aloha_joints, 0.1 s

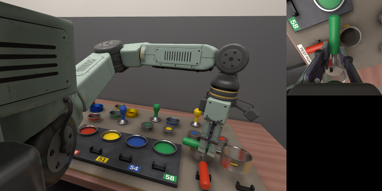R joints -13 109 79 116 68 94 4, 508 -303 87, 2 5 -100, 95 -32 1, 23. Torso joints 570. Base. Camera 78 -225 336, 92 27 -27, 30 -95 6
[-0.225, 1.910, 1.385, 2.018, 1.195, 1.637, 0.066, 0.19, 0.570, 0.000, 0.000, 0.000]

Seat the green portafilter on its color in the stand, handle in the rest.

[-0.288, 1.923, 1.370, 2.068, 1.153, 1.632, -0.275, 0.11, 0.570, 0.000, 0.000, 0.000]
